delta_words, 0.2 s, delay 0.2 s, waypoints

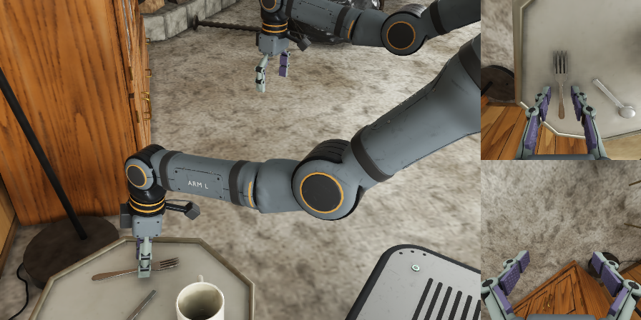R 87 512 1089, 0 100 0, -57 0 -82, 106. L -195 666 595, -17 98 -4, 25 0 -97, 38. Camera 1087, 0 58 82, 100 0 0

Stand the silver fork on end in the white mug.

R down 1 L down 7 near 1 tipaway 0
